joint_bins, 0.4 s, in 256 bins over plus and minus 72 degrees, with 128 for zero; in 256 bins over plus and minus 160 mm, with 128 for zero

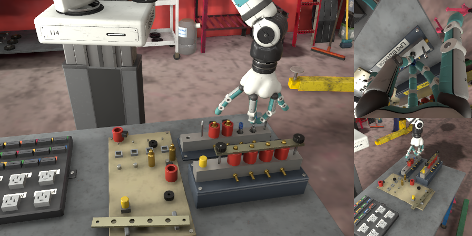R joints -65 49 89 0 42 56, 310 543 952, 0 0 -100, 99 17 0, 8, tips 0 -12 147, 100 -33 140, 7 10 147, -7 9 147, -99 -32 140. Torso joints 804. Camera 1068 368 1477, -81 -5 -58, -6 100 1

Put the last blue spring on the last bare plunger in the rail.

128 129 128 128 127 128 0 128 127 129 128 128 129 128 128 128 127 129 129 128 128 128 128
